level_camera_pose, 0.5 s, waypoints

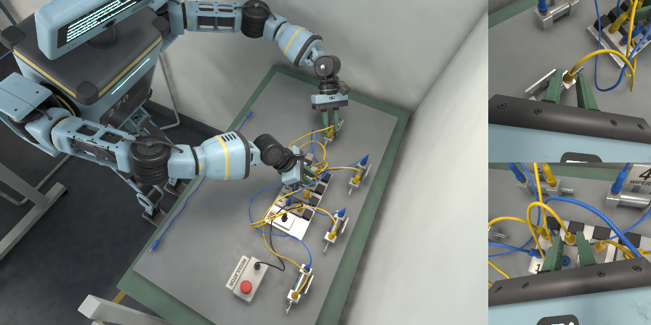R 198 858 456, 68 73 -6, -8 0 -100, 23. L 288 858 654, 11 73 -68, -98 -1 -18, 23. Base. Camera 939, -1 86 52, 100 1 0
R550714364568573494492500400023 L572715413511573432402499482023 B500500500

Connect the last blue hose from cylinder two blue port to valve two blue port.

R524697356556583493502490400023 L557699421510583445401504488023
